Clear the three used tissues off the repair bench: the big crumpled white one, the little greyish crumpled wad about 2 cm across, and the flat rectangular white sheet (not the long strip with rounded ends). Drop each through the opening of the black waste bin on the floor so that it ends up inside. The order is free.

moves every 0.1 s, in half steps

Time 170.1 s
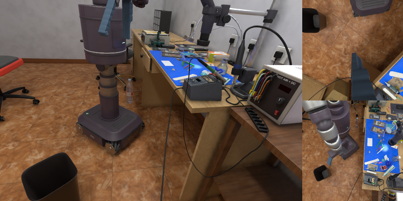C531 R474527433500600499555500584116e452400458

R499496502
R499500502
R499510502e502514501
R499522502e502526501
R501534503e500538500
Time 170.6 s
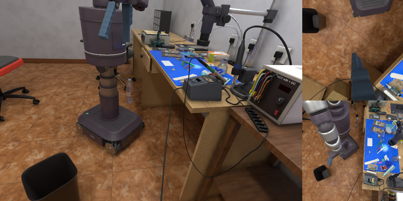C531 R474531433500600500555500584116e452403458

R501542503e501544498
R499550502e503550497
R499546502e503548499
R499546504e501548498
R499540504e500542500
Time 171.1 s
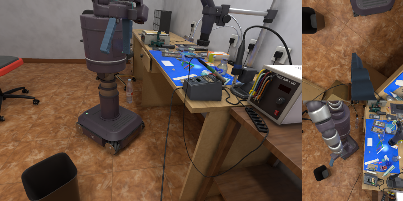C531 R474545433500600499555500584116e452416457

R499536502e500540500
R499534502e499538502
R499536502e499540502
R499540502e500544500
R499540502e500544500
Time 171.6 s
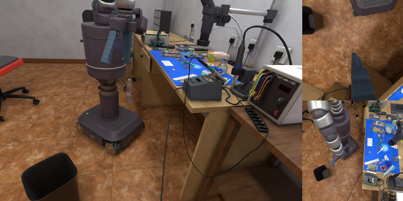C531 R474556433500600499555500584116e452427457

R499540502e500544500
R499540502e500544500
R499538504e499542502
R501530503e499536504
R499520502e499526504
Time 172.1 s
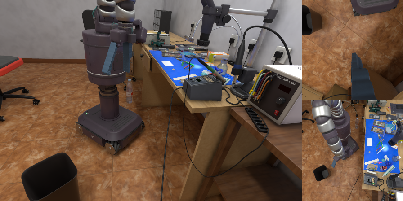C531 R474567433500600499555500584116e452438458

R499506502e499512502
hold
hold
hold
hold
R508496515505506497491
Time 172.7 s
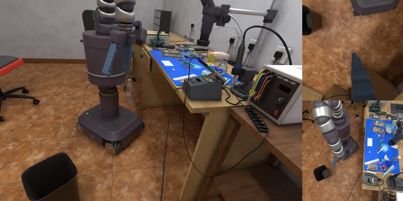C531 R474567433500600500555500583116e452440458

R516496528511514497475
R525496539520520496500
R529496547525524495460
R533494548525524493500
R534494552527524494460
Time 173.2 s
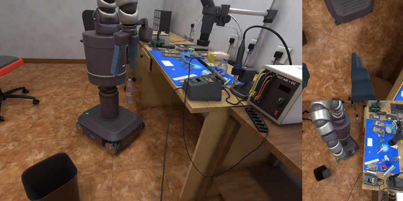C531 R482567444507598519570482569090e450442454

R536492547527524494463
R536492547526524496481
R538490545527524494500
R538490547527522494500
R536490545527522494500
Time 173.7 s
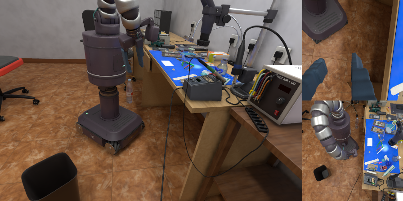C531 R492565457519590540582463544061e448449450

R536490545527524494500
R534490544525524493500
R534488544525524493500
R533488544526524496500
R533488542526524496500
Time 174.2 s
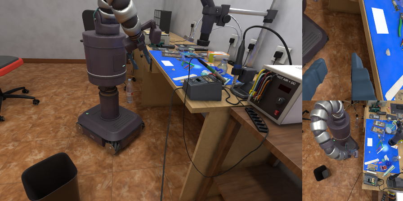C531 R502563468534577555587452514061e444457446

R535488542527524494500
R533488544527524494500
R533490542526524496500
R534488540526526496500
R533488542526524496500
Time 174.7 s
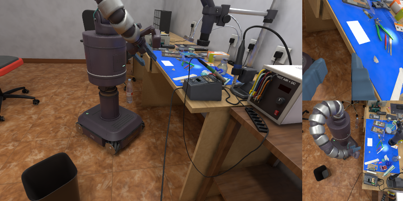C531 R511561479551560562584449481061e438468445

R533488544526522496500
R535490542526522496500
R535488536526524496500
R536488534528524496500
R537488537528522496500e504532487
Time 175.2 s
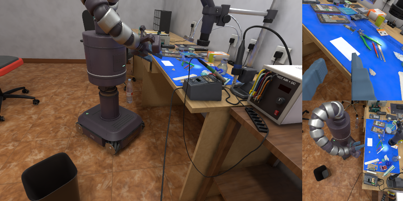C531 R522558489566541563574455451061e431481446

R537492537526524496500
R534498532526524498500
R534492532526522496500e499552497
R535498530528522498500e505554497
R533504529528522498500e496562505
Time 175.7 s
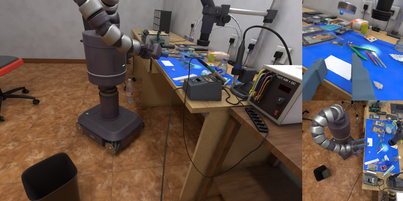C531 R532558498580523555560470426061e431494445

R532502531528524498500e488568513
R530506530527522500500e490574520
R530508532527522500500e490578524
R528510532527522500500e489580530
R524506530525520499500e489574534
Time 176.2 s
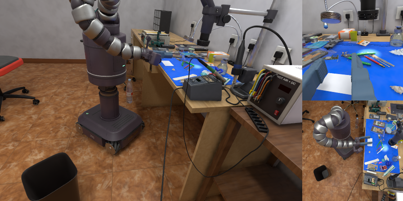C531 R540561506591508540541491409061e427516452

R521504525519516500500e498556527
R515506519514512502500e503538516
R507502511508506502500e505516506
R501498504e504502499
Re503496497
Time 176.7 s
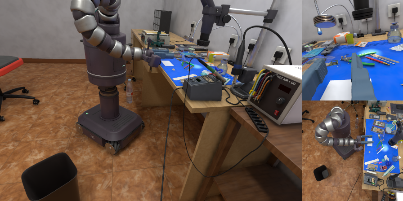C531 R543562509594506533534500406061e427526456

hold
hold
hold
R499496504
R498494506
hold
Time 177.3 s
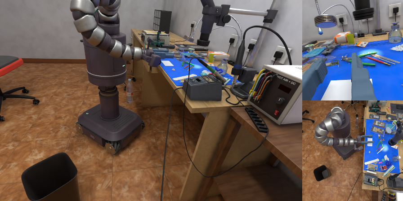C531 R542561509594506534534500406061e426525456

hold
hold
R496510499e519500485
R494524494501498498500e531496474
R493532489e535500473
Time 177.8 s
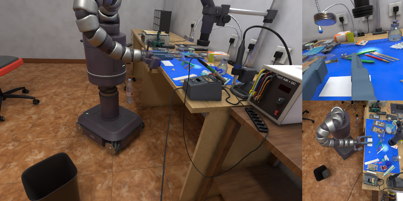C531 R542565508594505535535500406061e430525453

R493532489e534508477
R495526494e526510485
R497522501e521514492
R499516502e519510493
R500512500e514508496
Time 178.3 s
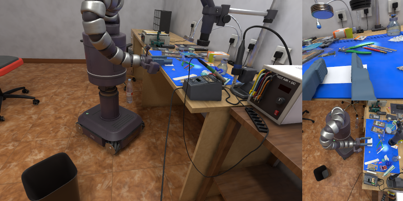C531 R541571507594504535535500406061e438527449

R499506502e506506500
hold
hold
R499504502496500501490
R499504502496500501480
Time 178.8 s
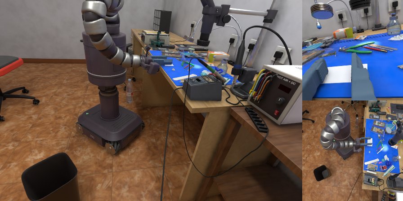C531 R541571507593504536535502407055e439527448

hold
R501504496496502499483
hold
R502504494496502501487
hold
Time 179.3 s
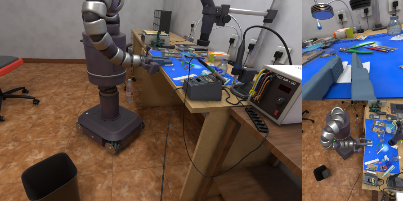C531 R541571507594504535535503406022e439527449

R500506494496502501487
R499506496
hold
hold
R500506494497500501489
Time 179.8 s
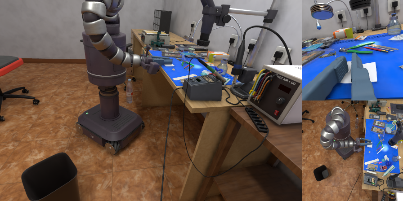C531 R541571507594504535535502406009e438528449

hold
hold
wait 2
R497506495
hold
hold
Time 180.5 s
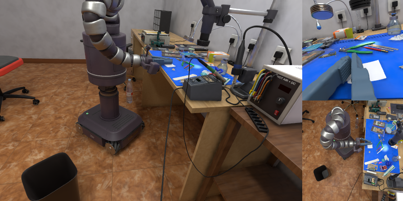C531 R541571507594504535535503406001e438527449

R496470492496500499500
R490438486494502498500
R469438465500506500500
R447460442508512500500e420468488
R433488427510516503500e418482487
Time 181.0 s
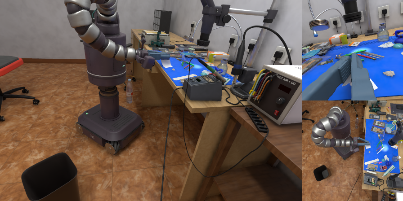C531 R533561497596505527527505404000e423521449

R431506426510516503500
R430518428509518505500
R435526434508518507500
R445524447506516506500
R462520461505512506500
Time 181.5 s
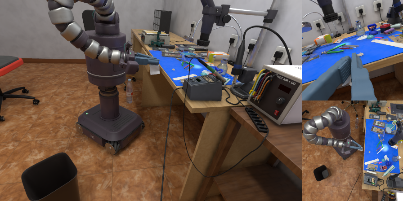C531 R516566480599508512511513401000e402520450

R479510481
R493502496
hold
hold
hold
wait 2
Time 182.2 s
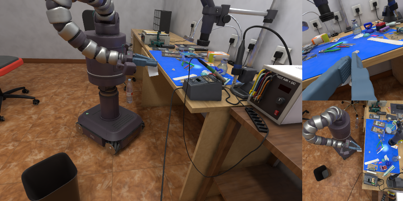C531 R515567478599509511510514401000e399520451

R482510484503506503500e482500503
R461524463505514506500e462500507
R443536447506518508500e445502516
R435544438507522511500e438506523
R429552432509524511500e437510527
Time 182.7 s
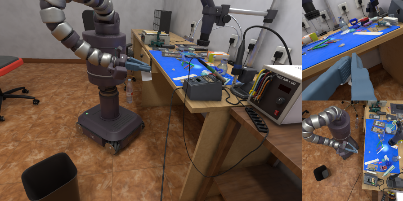C531 R504575467599515499496518402000e388521454

R429556432508524513500e444508526
R431556433508524513500e450506526
R429556432508526513500e454506526
R428556434508526513500
R426558433508526515500
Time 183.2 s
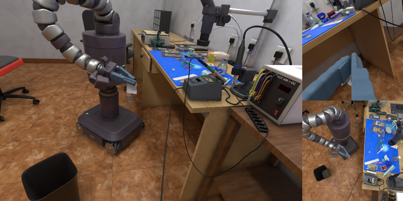C531 R484591448594525478472525407000e375523459

R428558434508526515500
R428556434508526513500
R429558432508526513500
R427558431508526515500
R428558434508526515500
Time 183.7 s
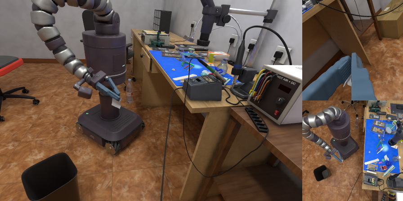C531 R464607430584538461449528418000e371525462

R428556436508526515500e503506499
R426558433508528515500e507508492
R426558433508528515500
R428558436508526515500
R426556435506526514500
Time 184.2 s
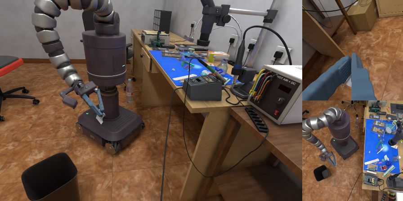C531 R444623412569550447430527434000e373528458

R424556435508528515500
R425556437507528517500
R425556439507528517500
R424558441509528518500e542518465
R421558438509528518500
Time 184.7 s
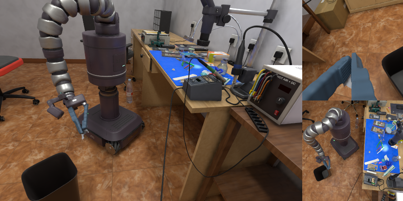C531 R424639395549561438414522454000e382532450

R422556440508528515500
R422556440507528517500
R422554440507530519500
R420554440507530519500
R422554442507530517500
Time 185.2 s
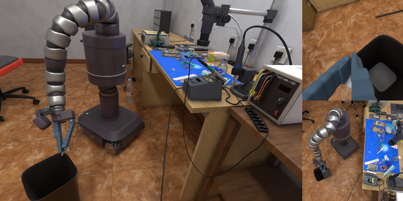C531 R403656378525571434404513477000e393543441

R420552440507530519500
R427550446507530519500e523540467
R440538452505526516500e511534472
R453530469505520510500e513528485
R476512482502512507500e517520493
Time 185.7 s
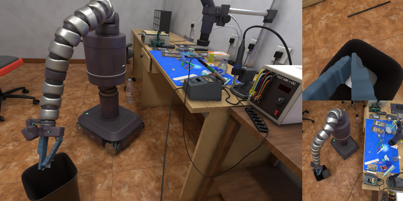C531 R385668364502576435400502499000e396553434

hold
R502496501
hold
hold
hold
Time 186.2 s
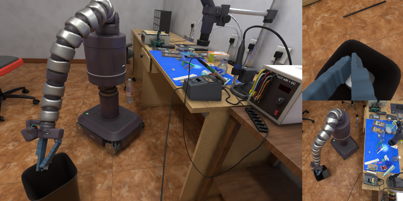C531 R384669364500576436400501502000e398554434

hold
R501496498
hold
hold
hold
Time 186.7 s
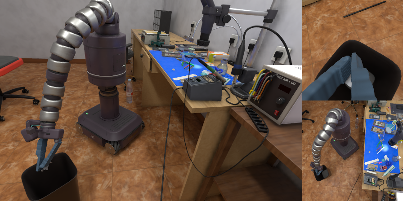C531 R384669364500576436400501502000e398554434

R502496501
hold
R500496500500500500510
hold
R499496502
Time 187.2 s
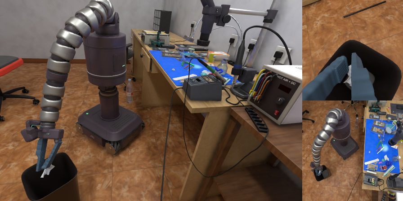C531 R384669363500577436400501502010e398554434

hold
R501496503500500500514
hold
R500496500
hold
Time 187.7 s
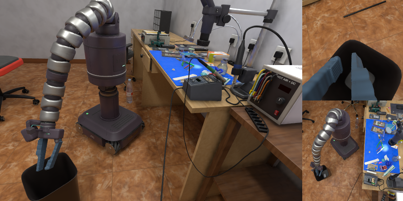C531 R384669363500577436400501502024e398554434

R499496502500500500524
hold
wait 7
R499496502
hold
hold
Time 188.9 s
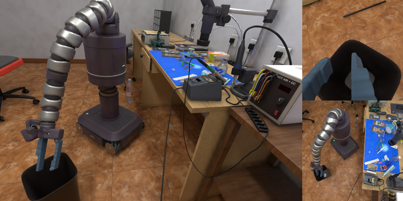C531 R384669364500577436400501502048e398554434

R503494503
R521482513499494497500
R543466524496486492500
R567448535493478489500
R579438541492474487500
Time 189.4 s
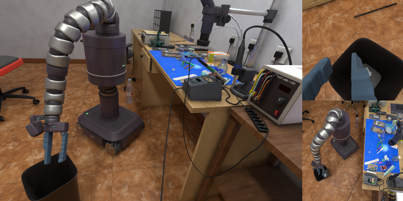C531 R394661370510574434401505490048e398548435

R589432544492472485500
R590434549492472485500
R589430544492472485500
R586434548492474485500e450460518
R586432548490474484500
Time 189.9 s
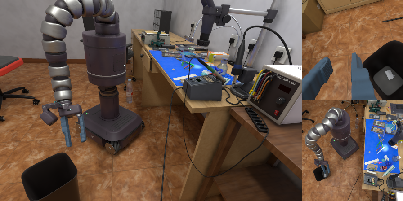C531 R417643382532567433406514468048e390533441

R583432551490472484500
R583430549490472484500
R581432550492472485500
R584432553492472487500
R581430550490472486500
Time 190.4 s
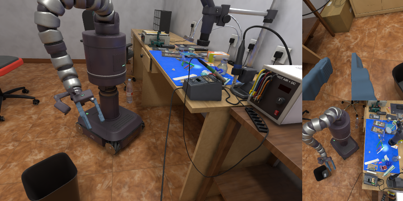C531 R440626396554557438418520447048e383525448

R580432552490472484500
R580432554490474484500
R581432556492474487500e494482498
R580430554490474486500e500480492
R580428554490474486500e507480490
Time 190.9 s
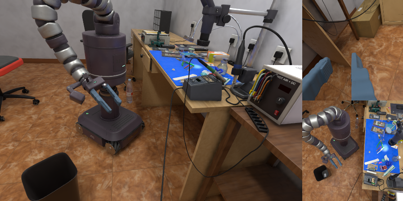C531 R462608410572546448434522428048e381519450

R581430556490474486500e517484484
R580432558490474486500
R577434555490474486500
R578434558490474486500
R580432558490474486500
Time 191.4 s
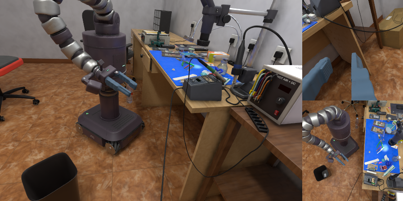C531 R484590425586534462454521414048e387513448

R578434558490476486500
R578436560490476486500
R581438563490474486500e564484470
R581440563490474486500e573484468
R582442565490474486500
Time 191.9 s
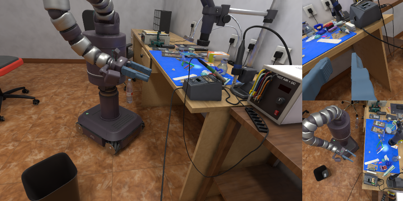C531 R506574440596522480476517404048e401508443

R582444565490476486500
R582452567490474486500
R583458570490474486500e597496478
R586464573487474488500
R586472575487474488500
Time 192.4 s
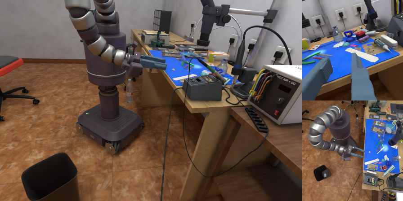C531 R529563459599511502501508400048e425504438

R584484574489474488500e613512493
R582494572491474489500
R567502561492480491500
R547504544494488494500
R525502522497494497500
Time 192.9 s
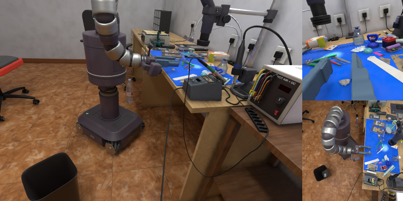C531 R547563474598505521521500402048e452507438

R506500506
R499498502
hold
R499500504
R500516513497500501500
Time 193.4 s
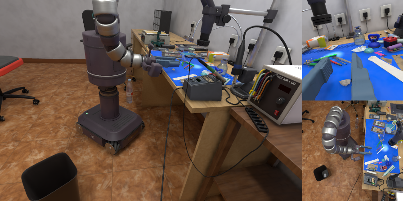C531 R547564474598505521521500402048e453508438

R500534521
R498534518
R498522508e508526500
R499512502e513510500
R499508502
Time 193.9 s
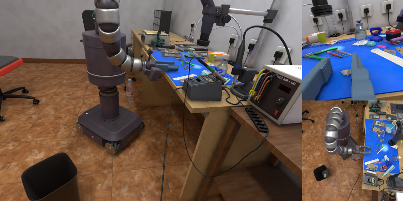C531 R547571477598505521521500402048e455516438

hold
R499504504497500501460
R499504504497500501460
R499504502497500501460
R499504496496502501460
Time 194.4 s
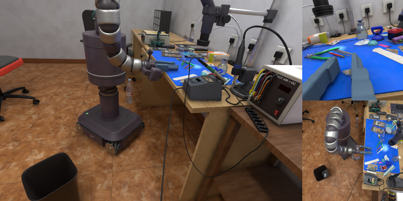C531 R547571478598504522522502402022e456516438

R500504494495502503469
R500504492495502503500
hold
hold
hold
hold
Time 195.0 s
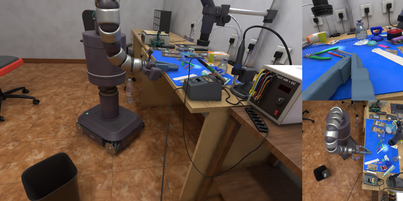C531 R547571477598505521521500402000e456516439

R492474491497502501500
R483446482499504502500
R458448466505510504500
R436470449510516507500
R425488439514518510500
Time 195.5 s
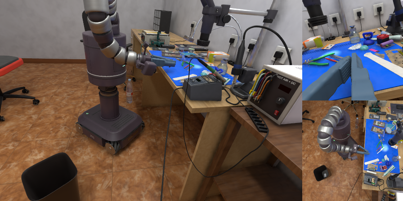C531 R539562469599508513512505401000e441505438

R422502440513518512500
R424512441511518512500
R427518444511516512500
R443518455510514509500
R459514469506510506500
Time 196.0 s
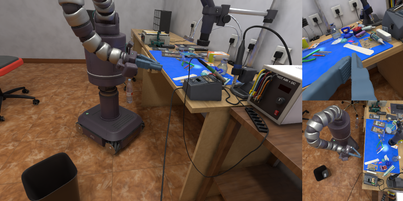C531 R519566454598518498495516401000e417502440

R478508483503506505500
hold
R499498502
Re514494494
hold
